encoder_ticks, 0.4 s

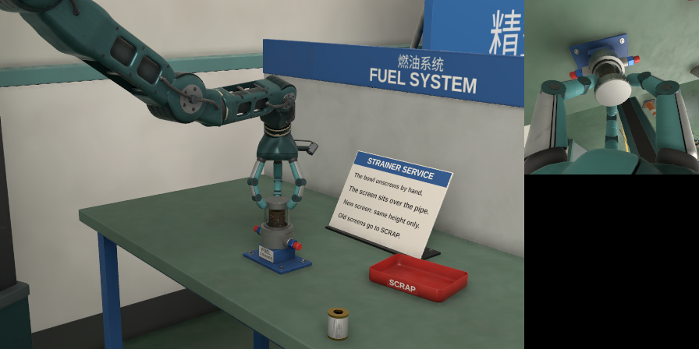R joints 18 47 46 18 -74 135, 606 -158 138, -21 -10 -97, -88 -41 23, 50, tips 0 -32 152, 29 17 152, -29 17 152. Torso joints 831. Base. Camera -676 -798 567, 86 45 -25, 47 -88 0
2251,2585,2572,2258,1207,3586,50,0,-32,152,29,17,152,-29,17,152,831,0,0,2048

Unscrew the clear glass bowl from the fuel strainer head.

2257,2654,2428,2351,1017,2984,35,0,-7,141,-2,-1,135,2,-1,135,831,0,0,2048
